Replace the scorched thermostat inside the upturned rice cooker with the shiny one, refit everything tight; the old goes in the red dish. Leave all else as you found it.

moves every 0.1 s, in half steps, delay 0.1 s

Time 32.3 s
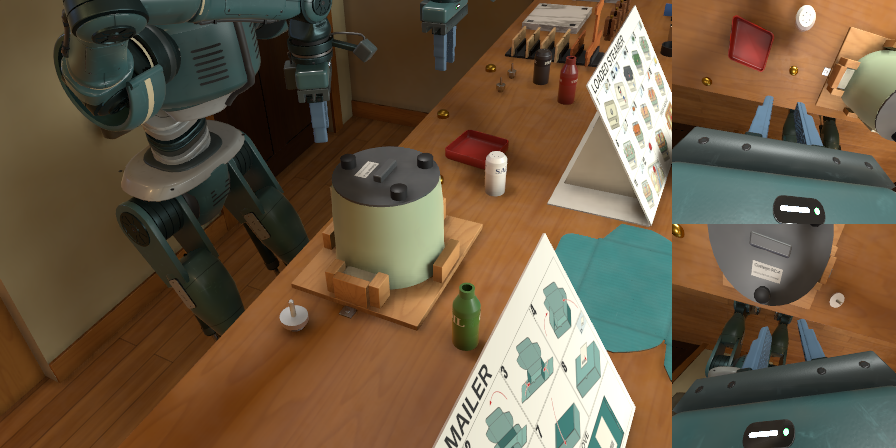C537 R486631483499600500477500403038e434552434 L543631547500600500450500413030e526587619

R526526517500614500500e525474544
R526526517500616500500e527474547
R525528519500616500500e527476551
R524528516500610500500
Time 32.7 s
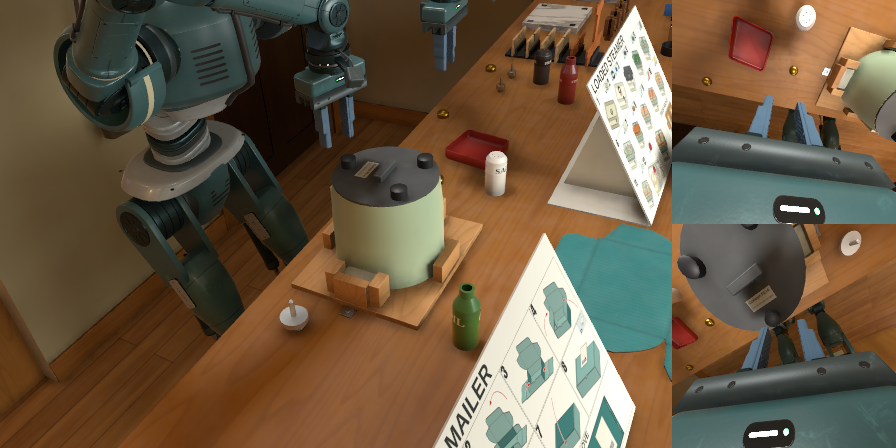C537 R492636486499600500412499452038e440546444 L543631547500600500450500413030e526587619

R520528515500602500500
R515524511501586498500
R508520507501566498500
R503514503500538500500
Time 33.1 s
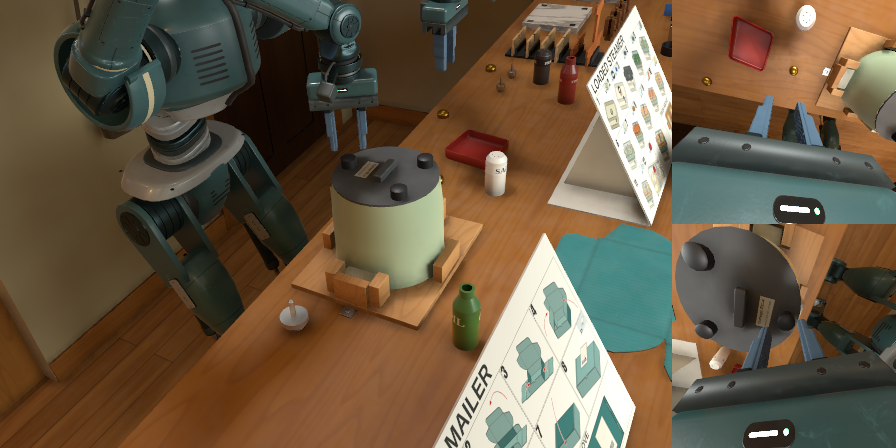C537 R495642489500600500401500513038e444543453 L543631547500600500450500413030e526587619

hold
R500500500500502500500
hold
hold
hold
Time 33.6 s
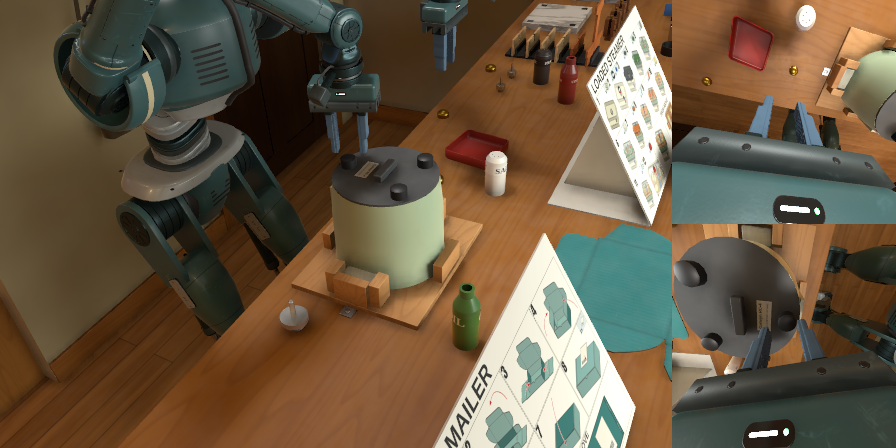C537 R495642489500600500402500520038e444543454 L543631547500600500450500413030e526587619

R496504501500536500500
R494508500500570500500
R494516500500564500500
R496522501500542500500
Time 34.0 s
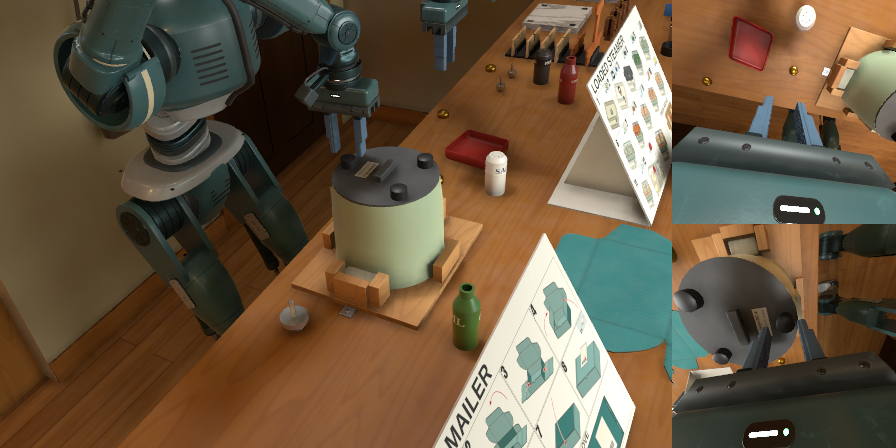C537 R494644489500600500415501552038e444541459 L543631547500600500450500413030e526587619

R498528499 L500500500
R500528500500506500500
R500518500
hold
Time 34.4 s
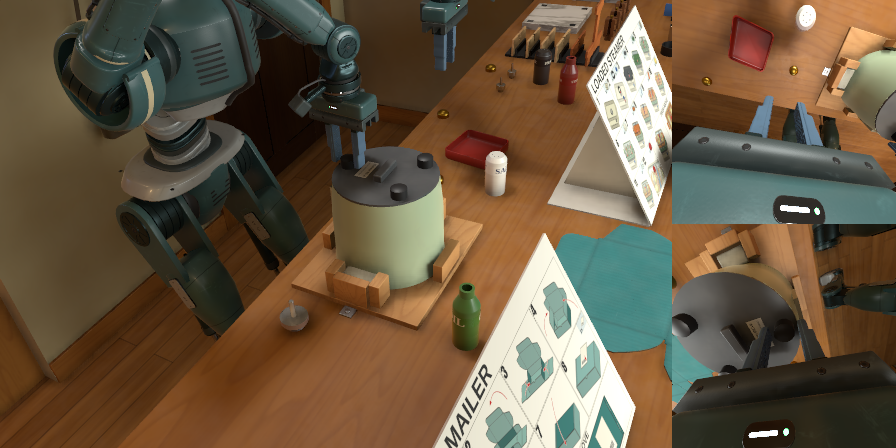C537 R494649489500600500420500559038e447542461 L543631547500600500450500413030e526587619

hold
R500500500
R500500500500500500462
hold
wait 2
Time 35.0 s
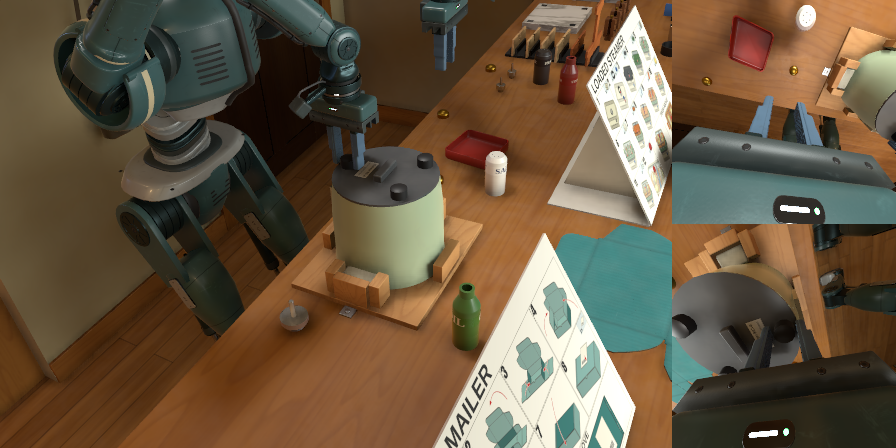C537 R494649489500600500419500559027e447542461 L543631547500600500450500413030e526587619

hold
hold
R500500500500492500500
R500500500500452500500
R500500500500406500500
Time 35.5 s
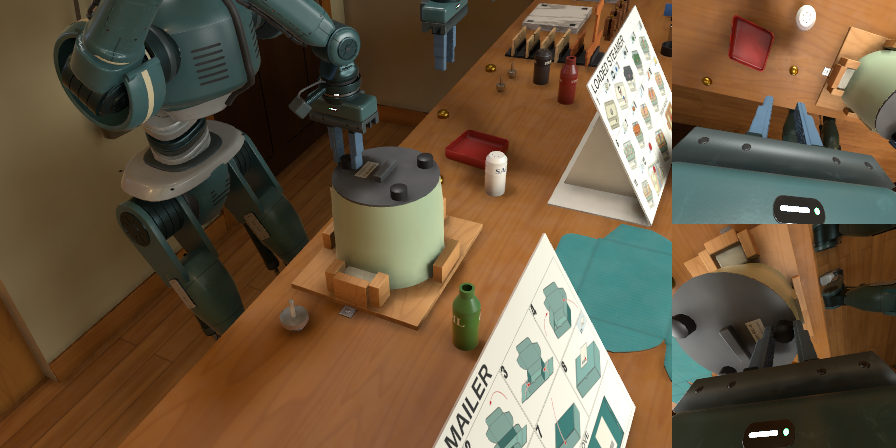C537 R494649489500600500417500555027e447543459 L543631547500600500450500413030e526587619

R501500498500382500500
R501500498500380500500
R500500500500382500500
R500500500500380500500
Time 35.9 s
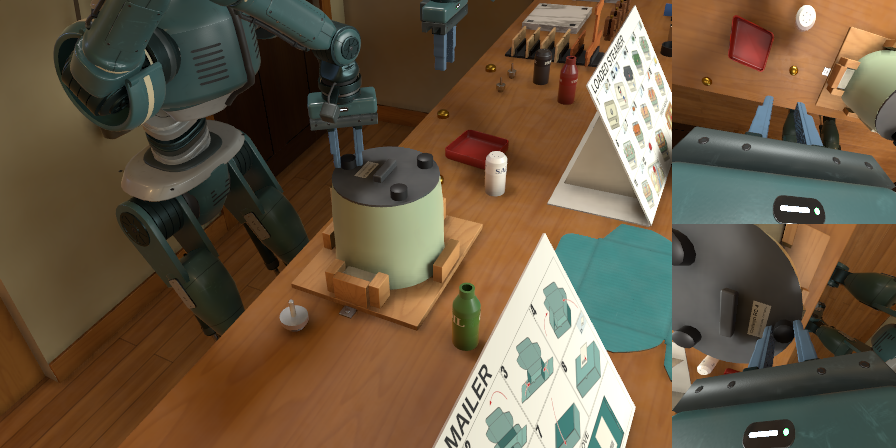C537 R494649489500600500403500475027e447550449 L543631547500600500450500413030e526587619

R500500500500382500500
R501500498500380500500
R501498498500380500500
R501498498500380500500e502528475
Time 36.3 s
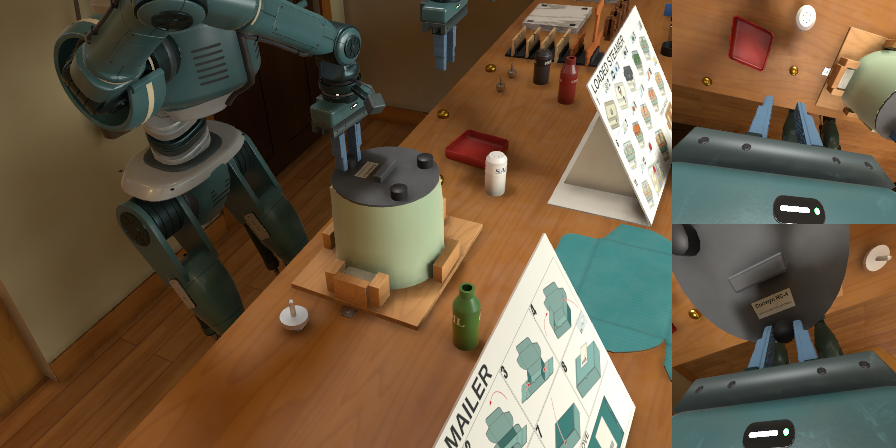C537 R494649489500600500456500410027e448558441 L543631547500600500450500413030e526587619

R501498498500378500500
R500498500500380500500
R500498500501380498500
R502498501501380498500e499524483
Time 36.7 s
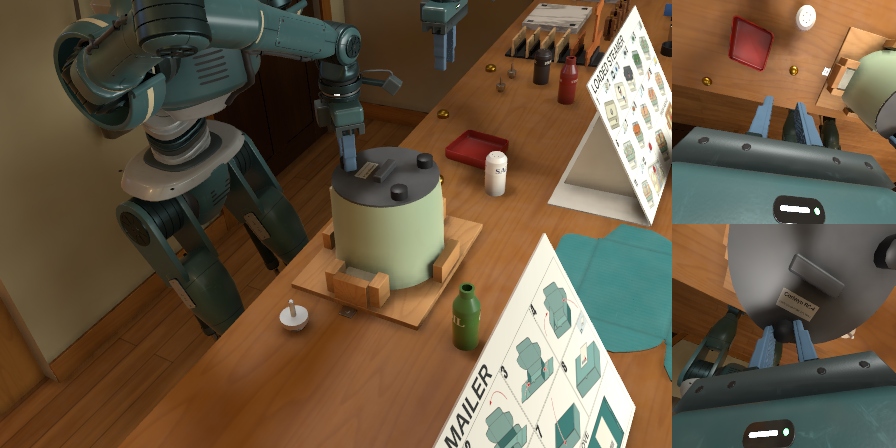C537 R494649489500600500541500409027e449564436 L543631547500600500450500413030e526587619

R503498499500382500500
R503498499500382500500
R502498501501380498500e500522487
R502498501501380498500
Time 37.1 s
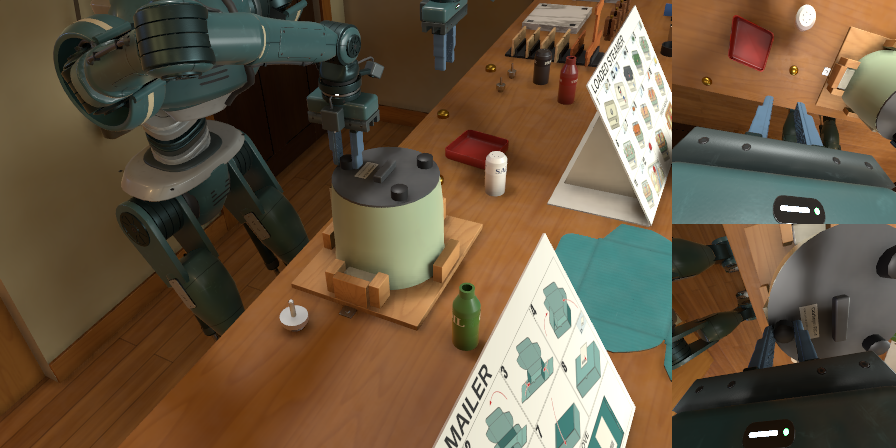C537 R494649489500600500596500472027e449569433 L543631547500600500450500413030e526587619

R503498499500378500500
R503498499501380498500e499520489
R503498499501380498500
R503498499501380498500
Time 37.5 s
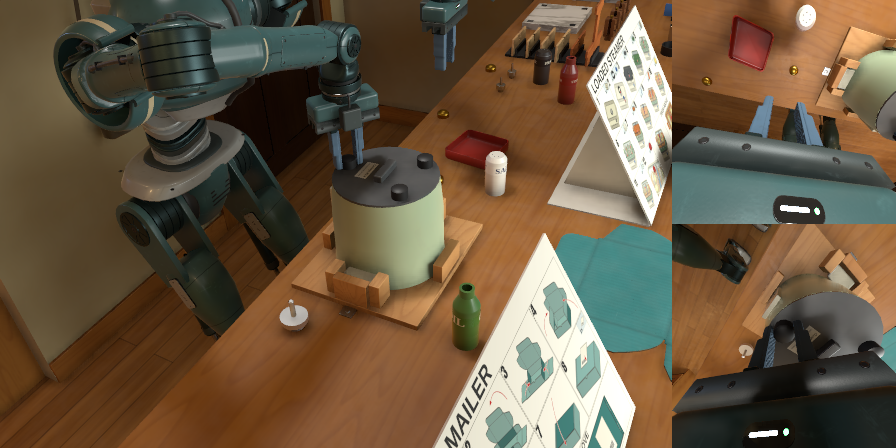C537 R494649489499600500583500556027e449574431 L543631547500600500450500413030e526587619

R503498499501380498500e500516494
R503498499501380498500
R503498499501378498500
R503498499500388500500e501514496
